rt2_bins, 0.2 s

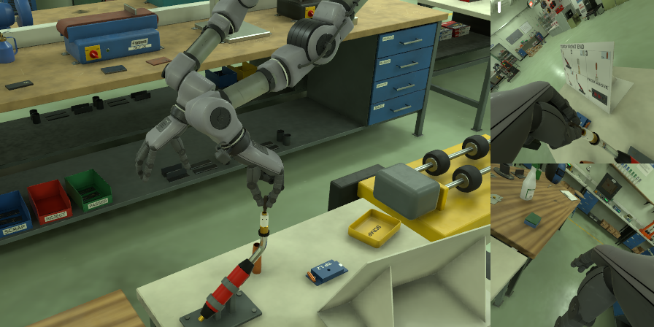R 617 85 984, 0 0 -100, 100 0 0, 96, tips 15 -12 123, 26 105 124, 5 106 125, -16 106 122, -40 102 103. L 507 400 1042, 0 0 -100, 93 -36 0, 0, tips 15 -39 124, 21 -56 126, 5 -51 125, -12 -43 56, -28 -40 51. Camera 1009 1249 1685, -41 -77 -49, -88 47 0

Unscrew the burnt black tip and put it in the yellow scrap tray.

0 128 128 128 128 128 128 0 128 128 128 128 128 128 128 128 128 128 128 128 128 128 128 128 128 129 128 128 113 255 128 128 128 128 128 128 128 128 128 128 128 128 128 128 128
